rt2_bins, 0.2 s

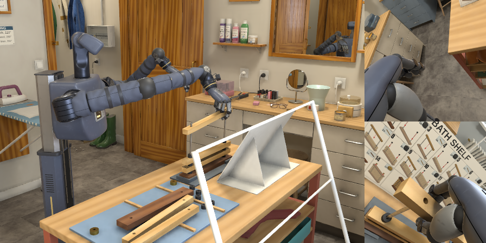R 692 50 231, -3 -5 -100, 87 -49 0, 10, tips 15 35 122, 23 61 124, 5 59 123, -11 43 56, -22 42 51. L 418 446 278, 0 0 -100, -100 0 0, 96, tips 15 12 123, 21 -106 124, 4 -106 125, -13 -107 122, -28 -104 102. Base. Camera 760 -1720 687, -14 96 -26, 99 14 0

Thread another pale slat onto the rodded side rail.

0 128 128 128 128 128 128 232 128 128 128 128 128 128 128 128 128 128 128 127 128 128 128 128 128 128 128 128 128 0 128 128 128 128 128 128 128 128 128 128 128 128 128 128 128 128 128 128
